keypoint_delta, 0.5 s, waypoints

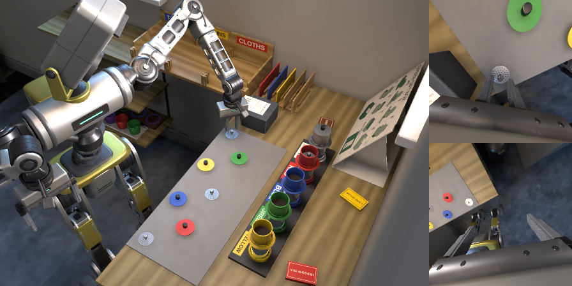R -403 860 593, 0 100 0, -72 0 -69, 110. L 48 1157 1185, 0 100 0, -96 0 -27, 28. Base. Camera 1209, -1 73 69, 100 2 0

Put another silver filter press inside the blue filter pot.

R500500500 L501522500504500501495500498 B500500500
